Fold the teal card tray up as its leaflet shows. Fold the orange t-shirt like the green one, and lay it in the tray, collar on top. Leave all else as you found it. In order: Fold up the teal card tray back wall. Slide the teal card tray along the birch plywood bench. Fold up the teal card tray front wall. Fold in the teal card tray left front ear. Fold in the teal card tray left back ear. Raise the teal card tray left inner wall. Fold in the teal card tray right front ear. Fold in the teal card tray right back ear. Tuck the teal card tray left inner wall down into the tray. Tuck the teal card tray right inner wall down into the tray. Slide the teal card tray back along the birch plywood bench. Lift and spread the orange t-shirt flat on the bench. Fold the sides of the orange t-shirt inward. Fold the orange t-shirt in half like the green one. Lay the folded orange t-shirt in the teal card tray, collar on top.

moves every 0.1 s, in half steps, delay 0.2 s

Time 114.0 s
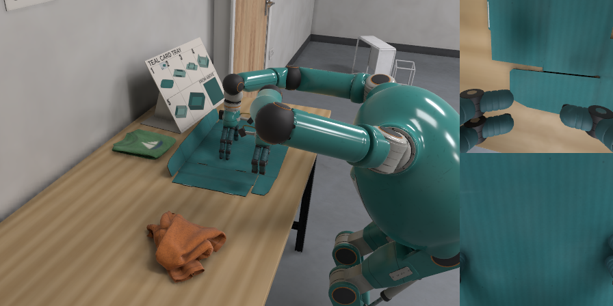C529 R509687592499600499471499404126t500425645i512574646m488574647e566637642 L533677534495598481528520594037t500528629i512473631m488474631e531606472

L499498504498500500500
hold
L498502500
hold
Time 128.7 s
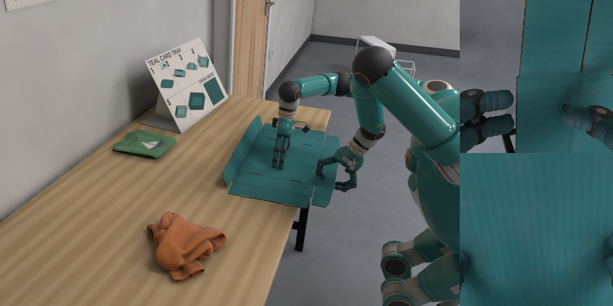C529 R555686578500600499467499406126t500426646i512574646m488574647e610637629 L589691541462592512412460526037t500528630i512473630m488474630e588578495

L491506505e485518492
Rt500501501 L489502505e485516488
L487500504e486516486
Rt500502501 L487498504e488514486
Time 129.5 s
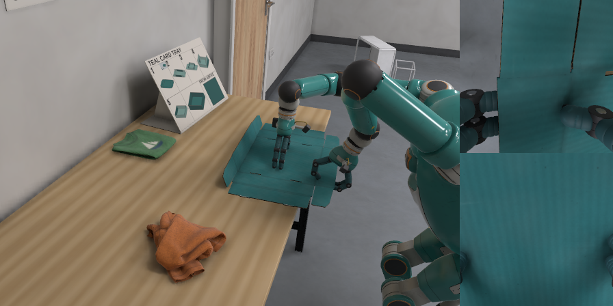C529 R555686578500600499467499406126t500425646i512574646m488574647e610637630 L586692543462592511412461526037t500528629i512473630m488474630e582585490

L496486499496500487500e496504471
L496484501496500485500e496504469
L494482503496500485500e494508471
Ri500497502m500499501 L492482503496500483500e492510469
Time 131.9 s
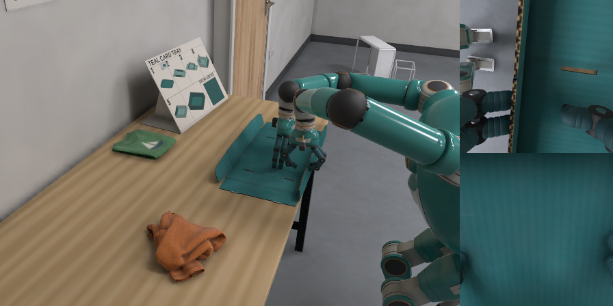C529 R555686578499600499467499406126t500426646i512573647m488574647e610637630 L568683549509600498405509529036t500528629i512475629m488475629e573599480

hold
Rt500502500 L494508501500500502500i500499501
Rt500501500 Li500499501
Ri500500499
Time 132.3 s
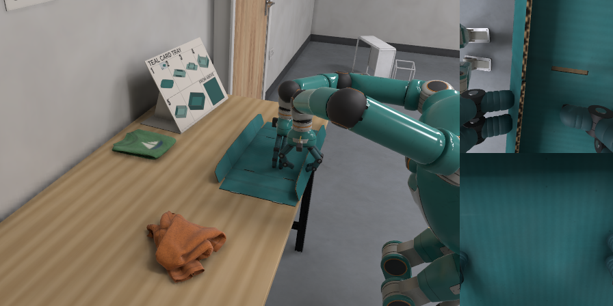C529 R555686578499600499467499406126t500426646i512573647m488574647e610637629 L566684549508600498405508529037t500528629i512475630m488473630e573600481

R502510498 Lm500503501
R502512498i500501500
R502514498i500501500
R502516498t500502501
R502518498
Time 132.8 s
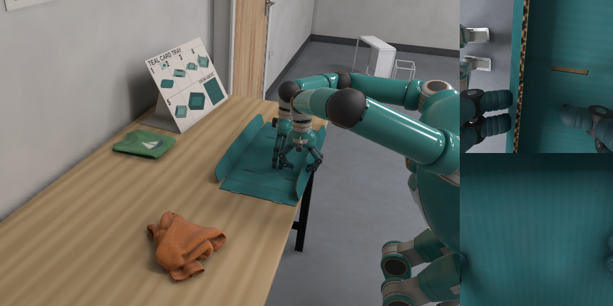C529 R555687578499600499467499406126t500425645i512573647m488574647e610637630 L566684549508600498405508529038t500528629i512473631m488472631e573600481

Rt500503501
Ri500501499 Lm500504499
hold
R502518498t500503502
Rt500504502i500502500m500499501 L492506501500500502500i500499500m500505499
L484502502500506502500
L476500501500510502500
L476502499i500501500
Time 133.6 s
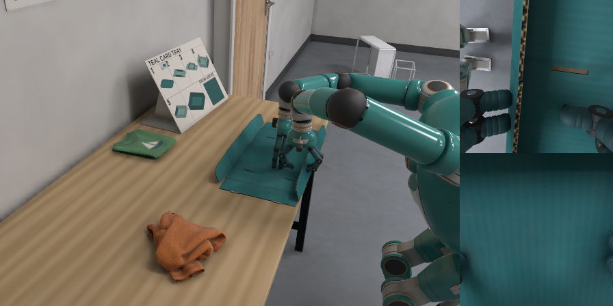C529 R555687578499600499467499406126t500425646i512574646m488574647e610637630 L566684549508600499405508529039t500528629i512473631m488472631e573600481

L476504499i500502500m500507498
Ri500499500 L478508497i500503500m500508497
L478510497
Rm500497500 L478510497i500504499m500509497
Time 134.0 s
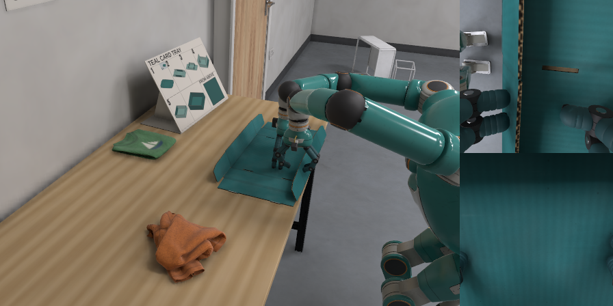C529 R555687578499600500467499406126t500426646i512576646m488575647e610637629 L562683549507600498406508534041t500528629i512471631m488470632e573601481

Ri500498501m500497501 L482508498499500504500m500509497
Rt500503501 L486508498m500509497
Rm500497501 L490506499
Ri500497501m500496501 Li500504499
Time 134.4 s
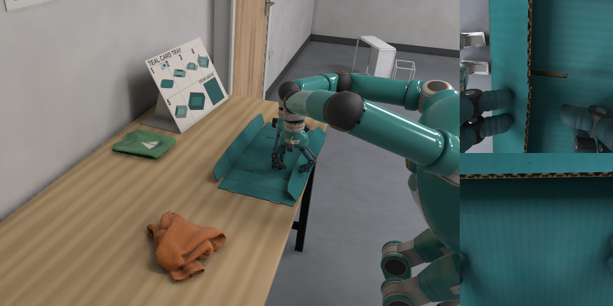C529 R555687578499600500467499406126t500425646i512576646m488575646e610637629 L560684549507600498406507534039t500528629i512472631m488472631e572602481

Lm500509497
Ri500497501 Li500504498
hold
Ri500497502m500496502 L492504499
L496500497500498500500i500504499m500509498
Ri500496502 L504494497498498498500
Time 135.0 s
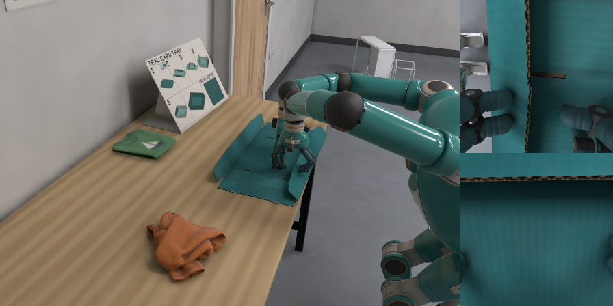C529 R555687578499600500467499406126t500425645i512575646m488574646e610637629 L559684549506600498406507534038t500528629i512473630m488473630e572602481

Rt500504502 L513490494i500502500
L519490492i500498501
Ri500496501 L523492491499500504500i500497501m500504499
L526494489501500504500m500503499
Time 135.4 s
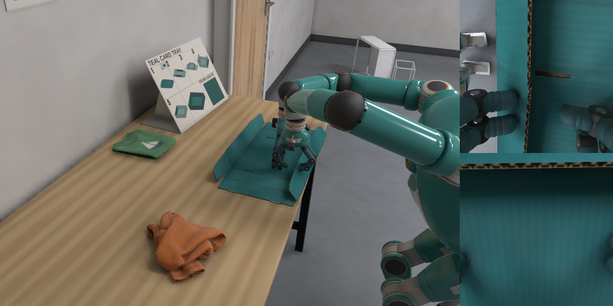C529 R555687578499600499467499406126t500425645i512575647m488574646e610637629 L561682548508600498406508534035t500528629i512476630m488477630e573601480

Ri500496501 L530496490501500504500m500501500
L530496490501500504500m500499500
L528496490499498504500
L526490489499498504500m500497500
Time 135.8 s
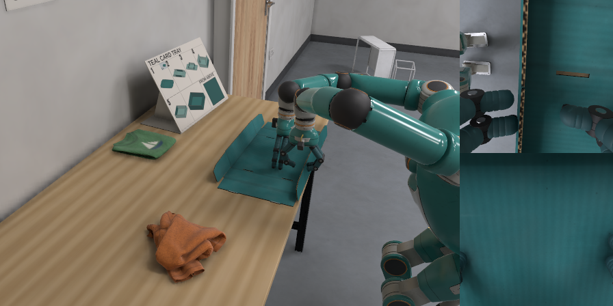C529 R555687578499600499467499406126t500425646i512574646m488574646e610637629 L567681546505600499406505534035t500528629i512474630m488479629e574598477

L521478493501500504500m500497501e514476488
L515464496501500504500m500497501
Ri500496502 L508456497m500497501
L504460499
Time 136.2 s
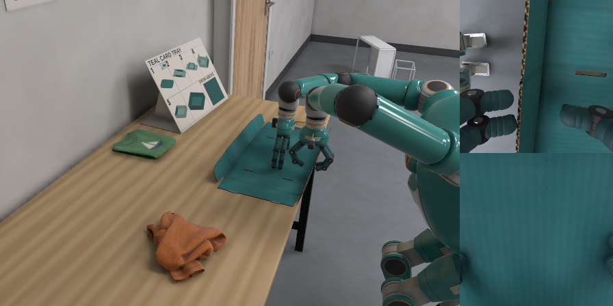C529 R555687578499600499467499406126t500425646i512574646m488574646e610637629 L572678544501600500406501534036t500528629i512474630m488476630e576594474

Ri500495502m500496502 L500478500
Rt500504501
hold
hold
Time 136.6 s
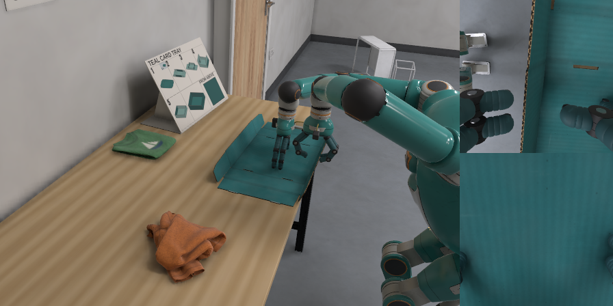C529 R555687578499600499467499406126t500425646i512575646m488574647e610637629 L574670543500600500406500533038t500528629i512474630m488474630e579590472

R504516501 L502498488500506500500
R504514501t500504502 L507496477500514500500
R510512499 L510496471500516500500
R518512498500498498500 L510496471500516500500
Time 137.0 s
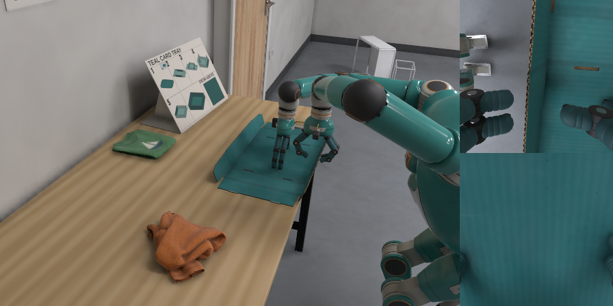C529 R555687578499600499467499406126t500425645i512574646m488574647e610637629 L574669542500600500407500536038t500528629i512474630m488473630e579590471

R521514497500496498500m500496501 L510496473500514500500
R521514495 L510496473500514500500
R521514495 L508494471500516500500
R521514495501498496500m500497501 L508494471500516500500e500518468
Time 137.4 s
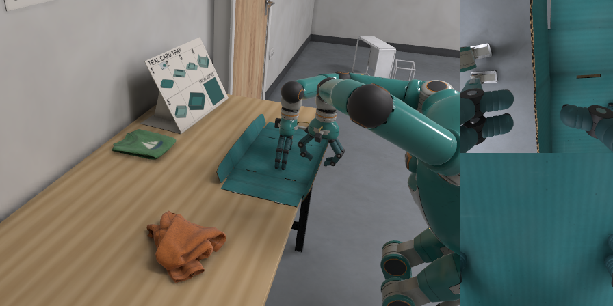C529 R557686577499600499468499405126t500425645i512574647m488573647e610638631 L576668536500600500412500547038t500528629i512474630m488473630e580591464

R521514495501496496500 L510496473498514500500
R521510495 L510498473498514498500
R514498498 L504502482500516500500
R508484503 L501508492500516500500
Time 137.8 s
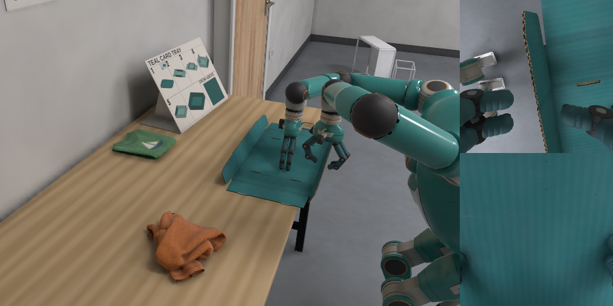C529 R561686576499600499470499405126t500425645i512573647m488573647e611638632 L578667529500600500418500557038t500528629i512474630m488473630e580593457

R500484518i500497501m500498501 L500510498500516500500
R498490532t500499499i500502499m500502499 L500510498500514500500
R499498538500502500500t500497499i500503499 L500512498500514500500
R499500538i500504499 L500512498500516500500
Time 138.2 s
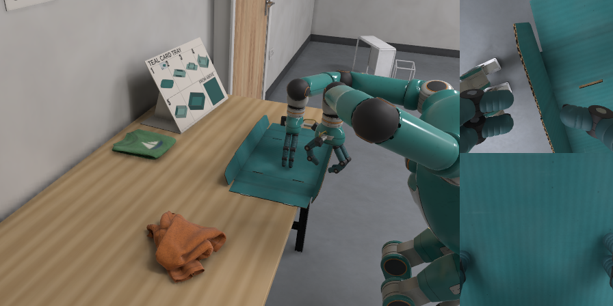C529 R562684578500600499470499405125t500428647i512570648m488571648e612637633 L579669527500600500425500566038t500528629i512474630m488473630e581595454

R497500538 L500510498500516500500
R497500538m500501500 L500510498500514500500
R499500538500502500500 L501512496500514500500
R499500536e513492520 L501512496500516500500
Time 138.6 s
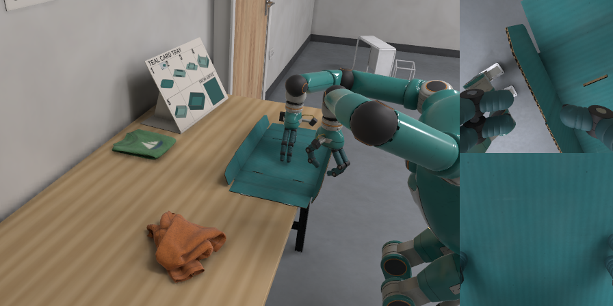C529 R562684587500600499469499405126t500425646i512574647m488573647e615637638 L579671527500600500433500574038t500528629i512474630m488473630e580596454

R499506522 L500510498500516500500
R499510508 L500510498500514500500
R500512500
R500512498
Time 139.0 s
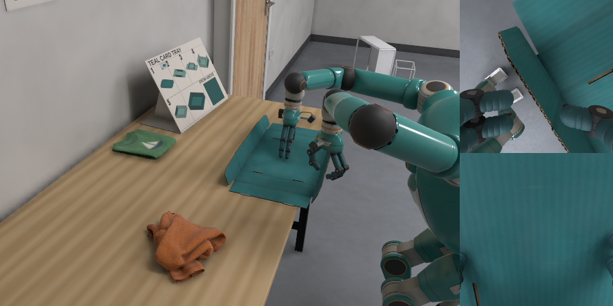C529 R561685593500600499468499405126t500425646i512574647m488574647e618636642 L579673526500600501442500582038t500528629i512474630m488473630e579598453

R500512498 L500500500498502500500
R500512500
R500514500 L500500500500500500500
R500518500
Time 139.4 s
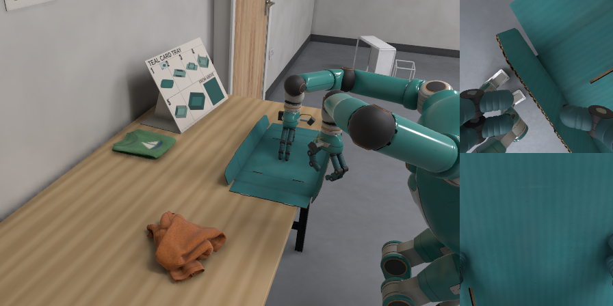C529 R561686593500600499468499405126t500425646i512574647m488574647e618637642 L579674526500600500445500583038t500528629i512474630m488473630e579598453

Rt500501500i500499500
hold
hold
L498512500
Rt500502501 L498524500e496504503
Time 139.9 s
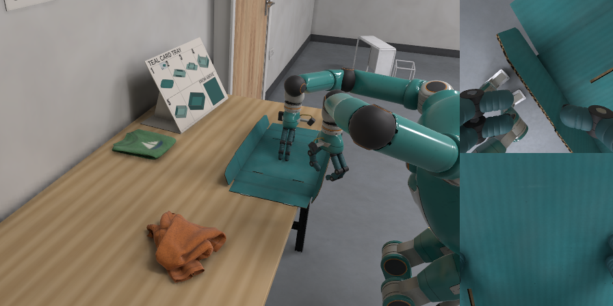C529 R561687593499600499468499405126t500424645i512574646m488574646e618638642 L579674526500600500444500583038t500528629i512474630m488473630e579598453

Rt500503501m500499500 L498528500e495504505
L498526500e496506503
L500528500
Ri500498501 L498528500
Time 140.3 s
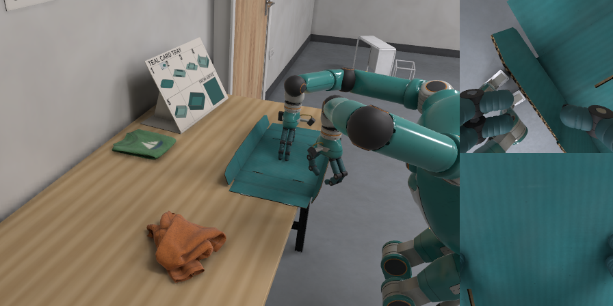C529 R561687593499600499468499405126t500424645i512575646m488574646e618637642 L579678526500600500444500583038t500528629i512474630m488473630e578599454

Rt500503502m500499501 L498526500500502500500
Rt500504502 L496522501
L483508506500506498500
L470494510500510500500
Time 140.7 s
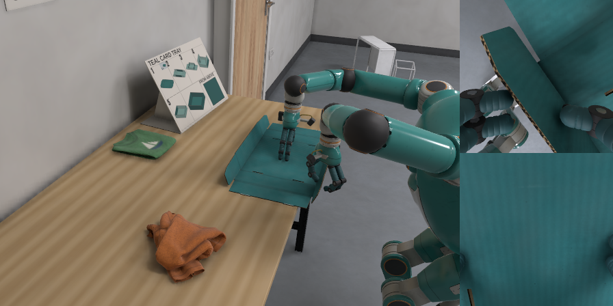C529 R561687593499600499468499405126t500424645i512575646m488574646e618637642 L579684526500600500445500584038t500528629i512474630m488473630e577601455

Rt500504502 L472488512500516500500
L476488513500522500500
R500518500m500498501 L476488515500526500500
L477488521500528500500
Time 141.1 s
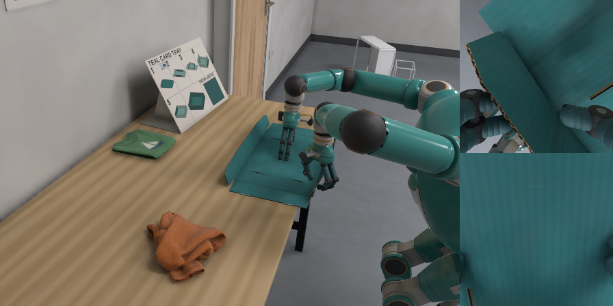C529 R561687593499600499468499405126t500424645i512575646m488574646e618637642 L574683528501600500453500588038t500528629i512473631m488473630e576602456

Rt500505502i500497501 L480488526500528500500e495494522
L482488526500528500500e497490524
L486488528500528500500e495496526
L486490530500528500500
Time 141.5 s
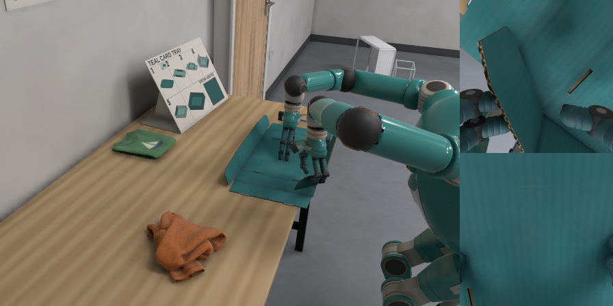C529 R561687593499600499468499405126t500424645i512574646m488574647e618637642 L570680532501600500473500596038t500528629i512473631m488473630e575602460

L471492533500528500500
L457494535500528500500
L471496536500528500500
L495496540500526500500
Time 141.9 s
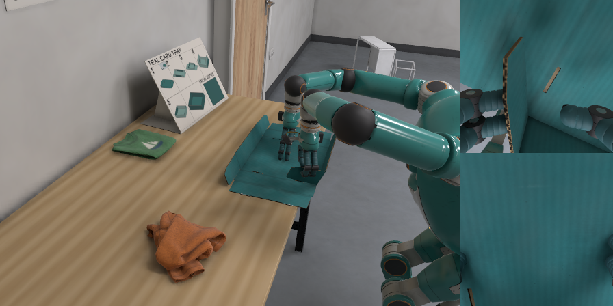C529 R561687593499600499468499405126t500424645i512574646m488574647e618637642 L565678539501600500494500600038t500528629i512473631m488473631e573602466

L509498540500526500500
Rt500506501 L515500538500528500500m500501500
L518502535500526500500
L518502531500524500500
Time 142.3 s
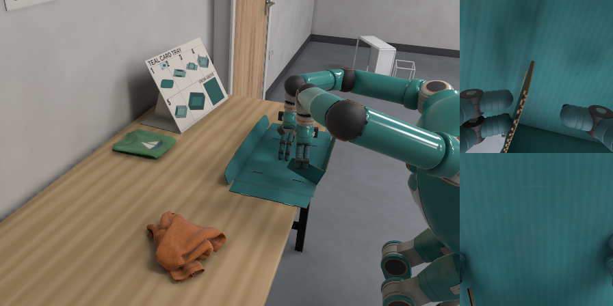C529 R561687593499600499468499405126t500424645i512574646m488574647e618637642 L565677547501600500514500599038t500528629i512473631m488472631e572604474

L519504527500518500500m500502499e501494522
Rt500506503 L519506525500514500500
L517506520
L514506516
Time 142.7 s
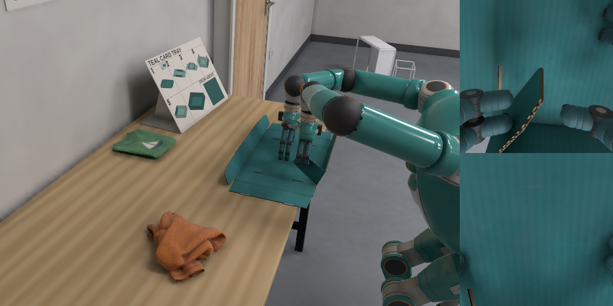C529 R561687593499600499468499405126t500425644i512574646m488574647e618637642 L569678554501600500530500595038t500528629i512473631m488473631e571604480

Ri500497502 L511504511
L507504507
Rt500506503 L504502503
Rm500497501
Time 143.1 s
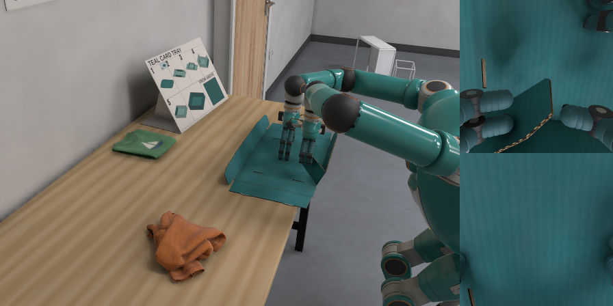C529 R561687593499600499468499405126t500425645i512574647m488574647e618637642 L572678557501600500532500595038t500528629i512473631m488473630e571604484

Ri500496501m500497500 Lm500501500
hold
L498502502
Rm500498501
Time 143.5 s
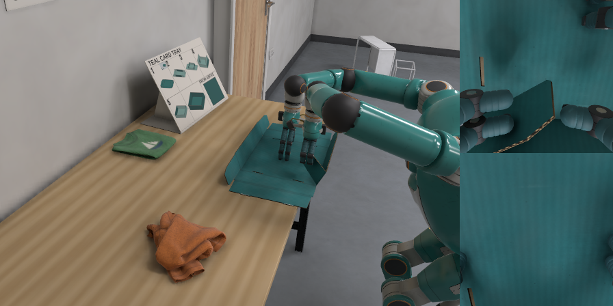C529 R561687593499600499468499405126t500425646i512574647m488574646e618637642 L573679557501600500532500595038t500528629i512473631m488474630e571604484

hold
Lm500500501
L491498495
L478496483500498500500
L469494472500494500500
Rm500498502 L469496464500492500500
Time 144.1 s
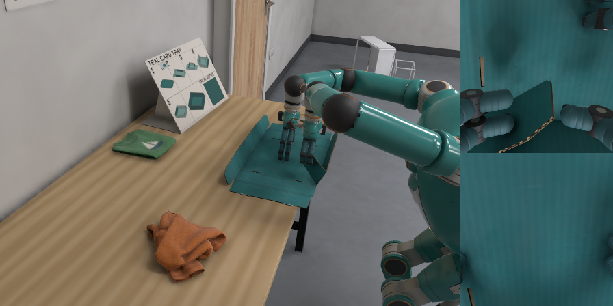C529 R561687593500600499468499405126t500425646i512574646m488574646e618637642 L572678556501600500532500595038t500528629i512473631m488474631e571604484

Rt500507502 L473498458500490500500
L480500455500488500500
L496504451500486500500
Rt500506502m500497501 L525506447500486500500e513488451
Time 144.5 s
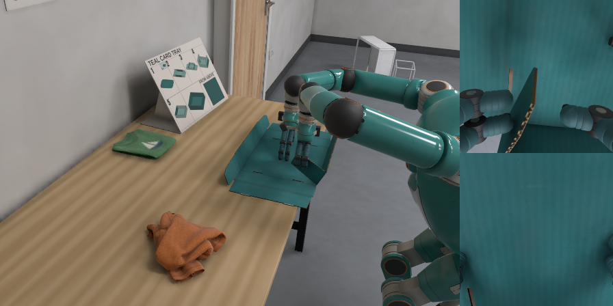C529 R561687593499600499468499405126t500425646i512574646m488574647e618637642 L566677549501600500527500596038t500528629i512473631m488474631e571604476

L535508448500486500500
Ri500496502 L526510455500486500500
L509498465
L497472477498506498500
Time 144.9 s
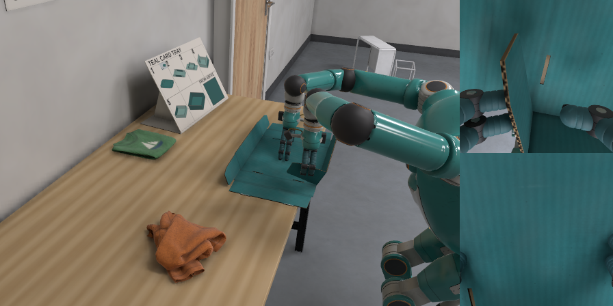C529 R561687593499600499468499405126t500425645i512574646m488574647e618637642 L570678538500600500516500599038t500528629i512473631m488474631e573603465

L490454487500514498500
L489450490500516500500
L477460493500518502500
L453480502500524502500
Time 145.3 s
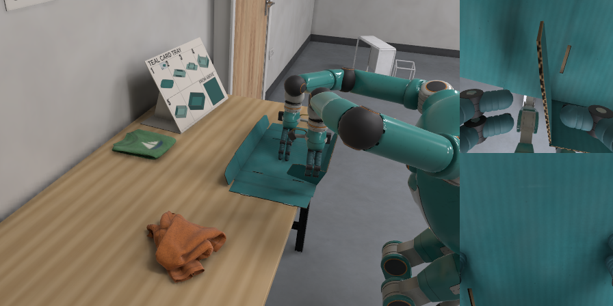C529 R561687593499600499468499405126t500425645i512574647m488574647e618637642 L570673532501600501518499598038t500528629i512473631m488474631e576601459

Rm500497500 L436494510500528502500
L432498513499528504500e491504521
L432498511499526506500
Rm500497501 L432498509499528506500
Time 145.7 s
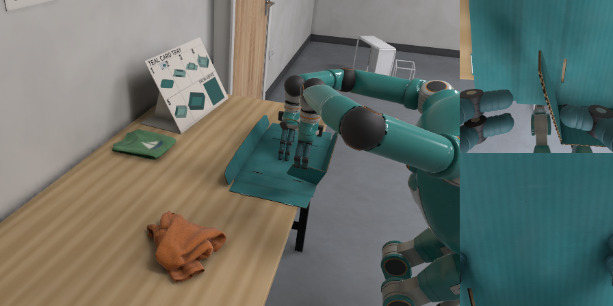C529 R561687593499600499468499405126t500425645i512574647m488574647e618637642 L561667532499600501535499594038t500528629i512473631m488474631e576602459

L432500509499528506500
L432498511501528506500
L432498511501528504500
Rm500497502 L432498511501526504500
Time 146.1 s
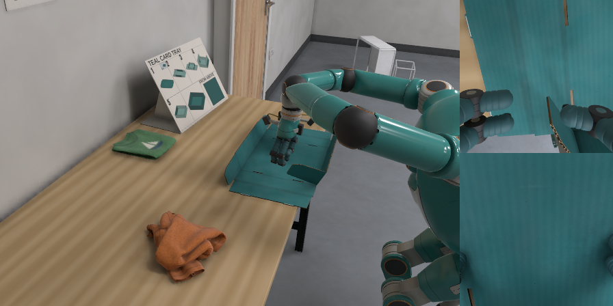C529 R561687593500600499468499405126t500425645i512574647m488574646e618637642 L547667534495600501553502585038t500528629i512473631m488474631e574603463

Rt500507503i500495501 L433504515499528506500
L438510524499530506500e491510541
L442516529497530506500
L441516531497530506500
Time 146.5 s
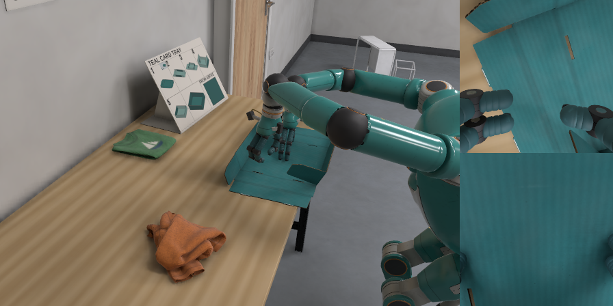C529 R561687593500600499468499405126t500425645i512574647m488574646e618637642 L532667537493600503570503572038t500528629i512473631m488474631e571607469

L441518531497530506500
Ri500496502 L441518533499532506500
L441518533499532506500
L439518532499530506500
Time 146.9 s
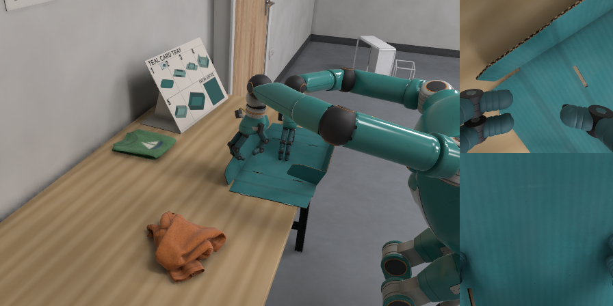C529 R561687593499600499468499405126t500425646i512574646m488574647e618637642 L520670543490599503584507554038t500528629i512473631m488474631e569611481

L454514524497524504500
L478508511
hold
hold
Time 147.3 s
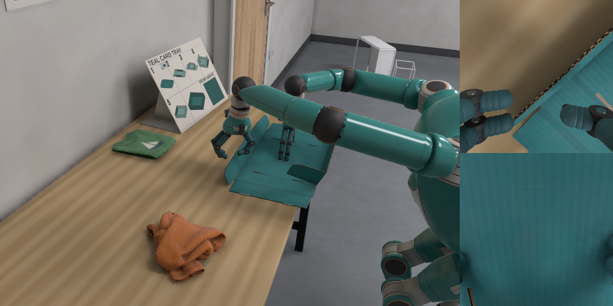C529 R561687593499600499468499405126t500425646i512574646m488574647e618637642 L508674550488599504593510534038t500528629i512473631m488474631e569617495

hold
L498512502
L498524500
L498532500
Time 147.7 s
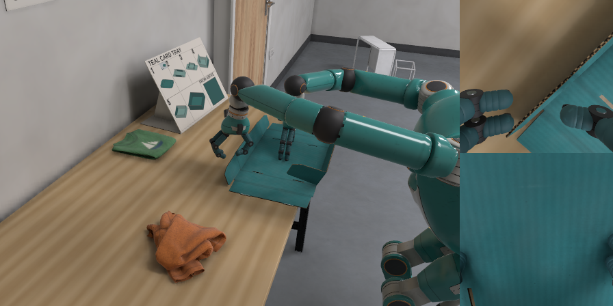C529 R561687593499600499468499405126t500425646i512574646m488574647e618637642 L508674550487599504594510533038t500528629i512473631m488474631e569617496

L498532500
L498530502
L498530502
L498530502
